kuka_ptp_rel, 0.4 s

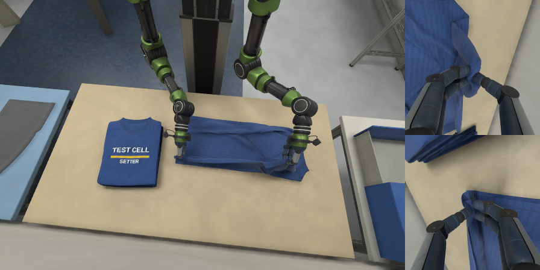R joints -34 -10 102 -52 -41 -122, 511 -46 51, 47 0 -88, -88 0 -47, 0, tips 0 -8 143, 12 9 145, -12 9 145. L joints 38 -5 116 42 -58 137, 507 430 157, 45 0 -89, 89 0 45, 1, tips 0 8 142, 12 -11 145, -12 -9 145. Torso joints 673. Base. Camera 770 87 942, -39 -4 -92, -13 99 1

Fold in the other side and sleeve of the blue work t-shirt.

R: PTP_REL {A1 -0.73, A2 -0.91, A3 -0.30, A4 -2.04, A5 0.33, A6 2.66}
L: PTP_REL {A1 6.97, A2 -7.00, A3 0.77, A4 8.70, A5 -0.10, A6 -11.27}
L: GRIP(0.0)
